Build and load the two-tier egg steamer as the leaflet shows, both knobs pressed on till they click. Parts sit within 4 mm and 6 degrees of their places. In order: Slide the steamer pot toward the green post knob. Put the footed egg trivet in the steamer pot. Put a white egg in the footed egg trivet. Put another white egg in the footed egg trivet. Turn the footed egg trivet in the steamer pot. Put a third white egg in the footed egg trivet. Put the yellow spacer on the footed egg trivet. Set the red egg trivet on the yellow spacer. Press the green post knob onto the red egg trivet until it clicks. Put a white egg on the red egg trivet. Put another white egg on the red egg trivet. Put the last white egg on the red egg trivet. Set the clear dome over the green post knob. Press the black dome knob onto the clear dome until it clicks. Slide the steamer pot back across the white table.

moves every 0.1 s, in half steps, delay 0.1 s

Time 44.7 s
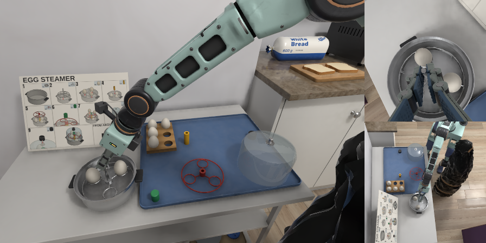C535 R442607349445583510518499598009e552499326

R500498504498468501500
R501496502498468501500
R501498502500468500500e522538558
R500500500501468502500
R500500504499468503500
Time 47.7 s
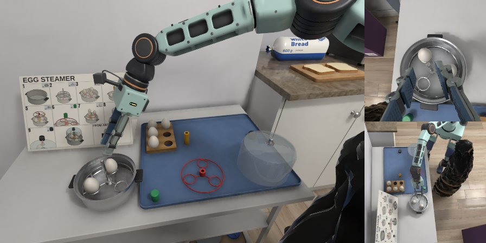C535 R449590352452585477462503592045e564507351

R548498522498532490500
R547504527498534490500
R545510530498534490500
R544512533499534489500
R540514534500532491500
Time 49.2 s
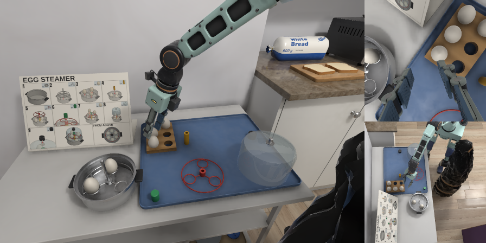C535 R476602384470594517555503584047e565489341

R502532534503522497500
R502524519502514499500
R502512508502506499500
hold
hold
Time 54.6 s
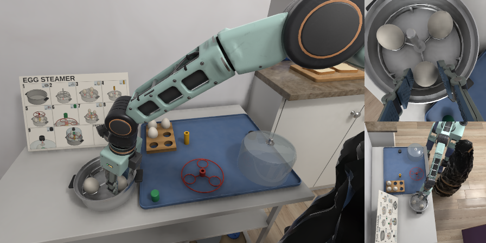C535 R452623344473595515539496592048e546511319

R498494501
R498472501
R500444500
R503416501
R510404507500500500494
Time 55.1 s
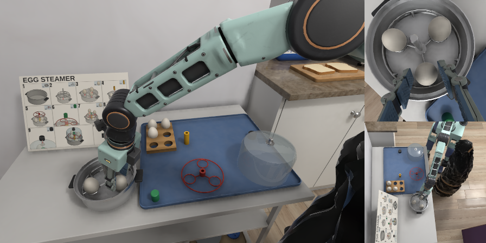C535 R452617344473595515539496592048e547507319

R523408520
R538420535
R557458553498502501500
R569490565499504503500
R577510572
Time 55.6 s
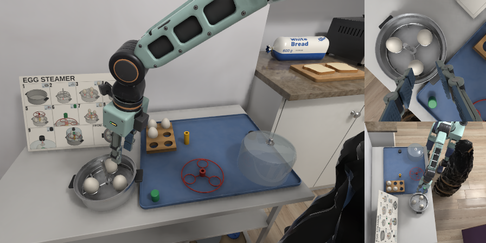C535 R460596351472595515539497592042e556488323

R578516574502502504500
R575518573500502504500
R576518575499502503500
R575518573499502503500
R576520575501504502500
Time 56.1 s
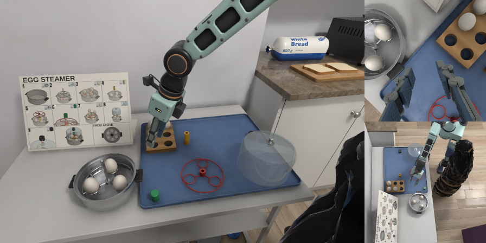C535 R483600373469594516541498591042e570479337

R576522575502504504500
R576522575
R575524573499502503500
R570528571499502503500
R555530556499502503500
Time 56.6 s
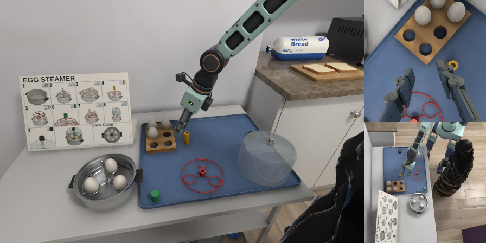C535 R502605391467593517544499590042e580478348

R539528537
R516516517
hold
R501500502
hold
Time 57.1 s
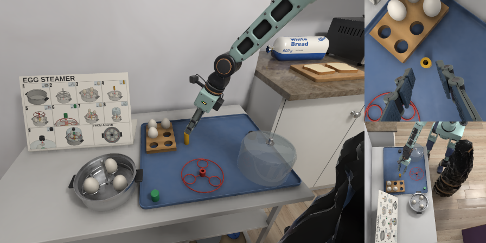C535 R511611399465592517544500590042e586481355

hold
hold
R493514503
R488530508501500502500
R483544510
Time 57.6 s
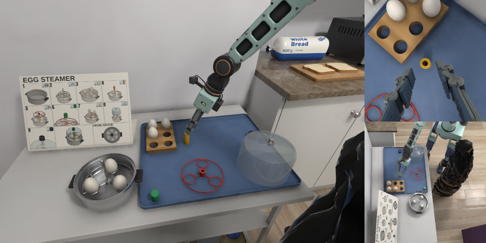C535 R510612400466592517545500590042e585482356

R482544508
R483538506
R489528505
R495516504
hold
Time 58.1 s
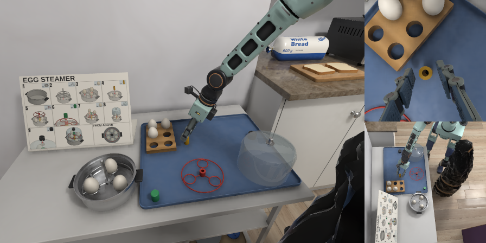C535 R506622402465592517545500590042e581491359

hold
R502498499500500500475
hold
R500500500
hold
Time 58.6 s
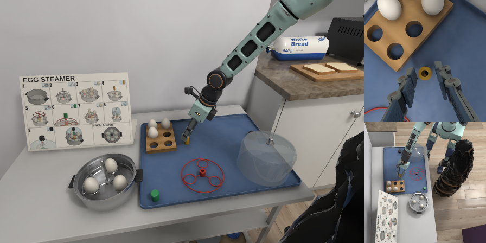C535 R506622402465592517544500590029e580492359

hold
hold
hold
R500500500500500500494
hold
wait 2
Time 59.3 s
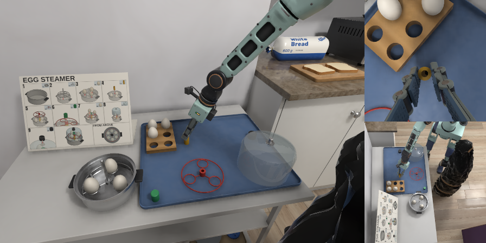C535 R506622402465592517544500590021e580492359

hold
R499476498
R496448495
R487424486e518454481
R473414475500498500500
R456422463499496498500
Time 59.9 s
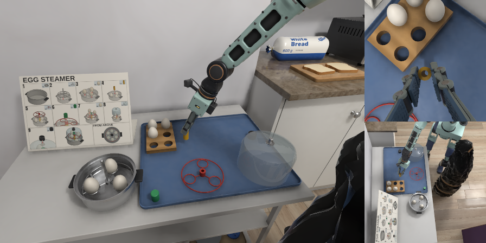C535 R505613401465592518545500590021e583485356

R441434448500494500500
R430454440500494500500
R427466437500496500500
R423474432500494500500
R422476435501494502500
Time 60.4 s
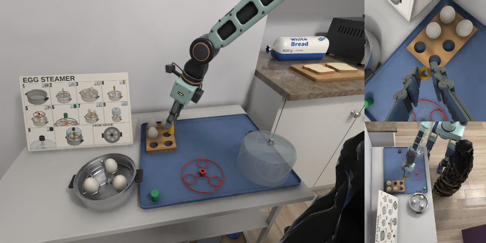C535 R489597387464592516541500591021e577479346

R422476435501494502500
R422476437500494500500
R420476436500494500500
R421476437501494502500
R421478437499494503500
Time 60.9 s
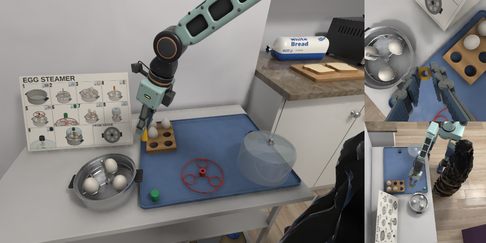C535 R468590370464592514535500593021e566482335

R418478436499494503500
R416482437501494502500
R420486442500494500500
R437496454500494500500
R457506469
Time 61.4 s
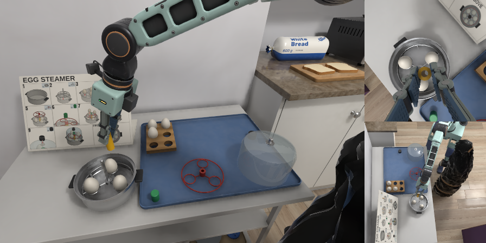C535 R446585353463592512530500595021e554494326

R478504486
R491500495
hold
hold
R504516500
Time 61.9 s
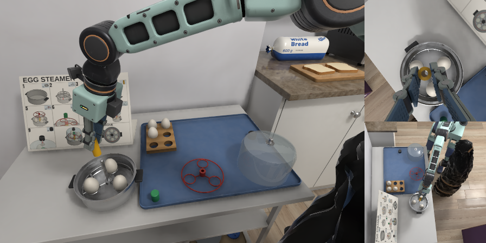C535 R440586349463592511529500596021e550501323

R508532498
R508532498
R503522501
R501516502
R500516500
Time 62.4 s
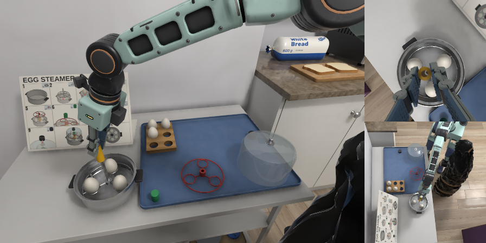C535 R441592349462592511529500596021e550501324

hold
hold
hold
R500500500
R500502500
R500512500
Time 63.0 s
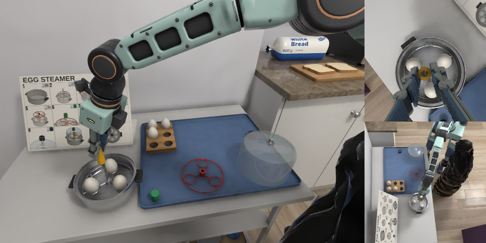C535 R441594349462592511529500596021e550502324

R500522500
R500528500
R500530500
R500530500
R500530500
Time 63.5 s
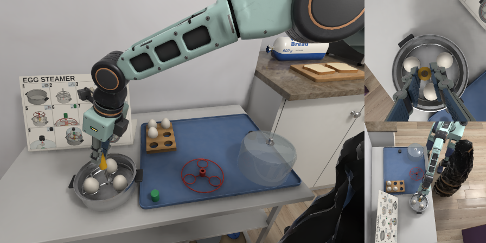C535 R441600349463592511529500596021e549505324

R498528501
R500528500
R500530500
R500528500
R500530500
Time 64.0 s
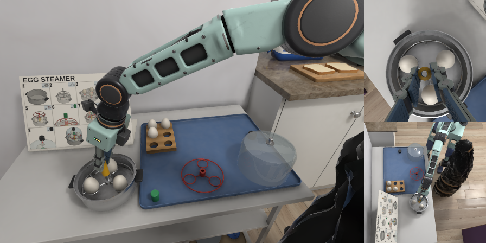C535 R441608349463592511529500596021e548510324

R500528500
R500526500
R500524500
hold
R500502500
